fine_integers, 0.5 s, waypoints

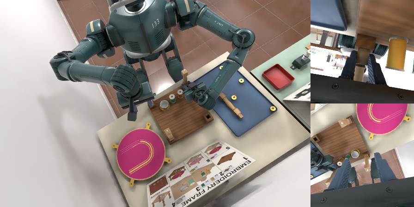R 489 -93 347, 0 0 -100, 0 -100 0, 48. L 319 128 64, -82 -18 -54, 21 -98 0, 23. Base. Camera 785 -4 982, -42 -6 -91, 27 95 -18
48855,-9305,34717,-31395,-13,26,4835,31880,12769,6354,26607,2837,-14473,2288,0,0,0

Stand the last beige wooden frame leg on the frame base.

48837,-9317,34727,-31413,0,1,4835,32605,12980,7161,26693,2857,-14357,3488,-1,4,1
